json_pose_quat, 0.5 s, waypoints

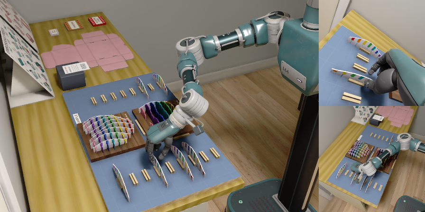R 636 46 81, 12 0 -99, 99 -10 12, 3, tips 15 33 125, 16 60 126, 6 44 74, -10 40 66, -21 39 60. Camera 956 889 947, -29 -75 -59, -93 37 -1
{"arm": {"position": [0.636, 0.046, 0.081], "rotation": [0.043, 0.739, 0.671, 0.044], "gripper": 0.003, "thumb": [0.015, 0.033, 0.125], "index": [0.016, 0.060, 0.126], "middle": [0.006, 0.044, 0.074], "ring": [-0.010, 0.040, 0.066], "little": [-0.021, 0.039, 0.060]}}

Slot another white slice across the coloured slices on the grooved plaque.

{"arm": {"position": [0.635, 0.046, 0.068], "rotation": [0.043, 0.738, 0.672, 0.045], "gripper": 0.000, "thumb": [0.015, 0.044, 0.123], "index": [0.017, 0.050, 0.124]}}
